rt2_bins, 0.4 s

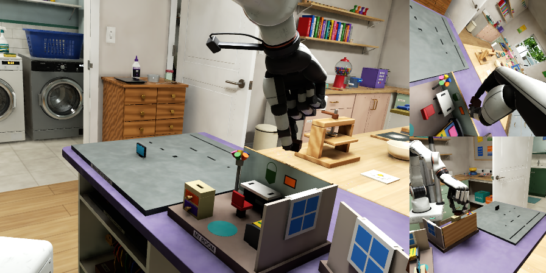R 612 336 201, 24 -10 -97, 41 91 1, 14, tips 22 41 176, 22 90 178, 9 64 89, -15 61 79, -31 60 72. Base. Camera 425 -374 378, 2 97 -26, 100 1 10

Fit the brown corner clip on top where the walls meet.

0 141 106 128 128 127 187 255 128 128 128 128 128 128 128 128 128 128 128 128 128 128 128 128 128 128
